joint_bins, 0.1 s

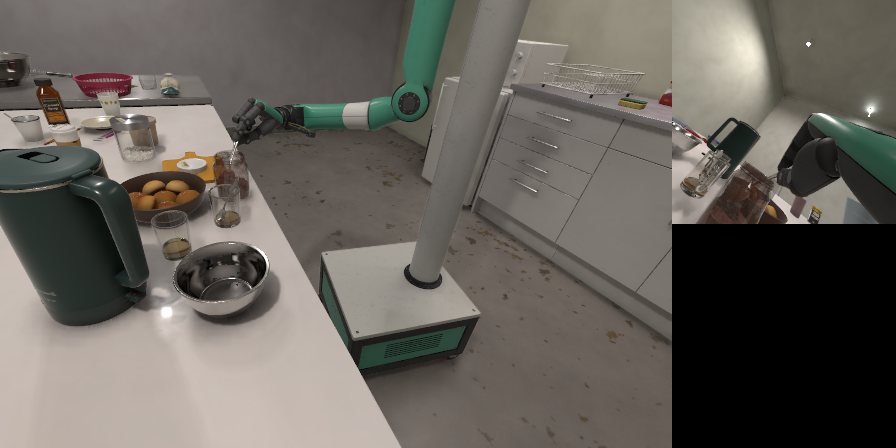R joints 36 -6 85 101 -79 -107, 555 -21 888, 69 54 -47, 32 35 88, 0, tips 21 52 152, 25 68 154, 9 56 79. Camera 552 848 1185, -26 -79 -55, -96 27 8

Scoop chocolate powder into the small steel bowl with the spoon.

130 131 118 139 122 125 1 128 128 128 128 128 128 128 128 128
